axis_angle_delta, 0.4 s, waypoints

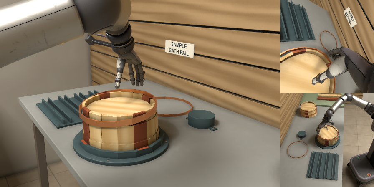R 600 -175 154, -13 0 -99, 99 3 -13, 81, tips 13 -11 103, 18 89 104, 3 90 105, -11 90 102. Base. Camera -98 -646 380, 82 50 -29, 52 -85 0

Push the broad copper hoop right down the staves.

position: -0.2 -0.7 -1.2; rotation: -0.02 -0.09 -1.00 5.0; thumb: 0.0 0.0 0.1; index: 0.0 0.0 0.0; middle: 0.0 0.0 0.0; ring: 0.0 0.0 -0.1
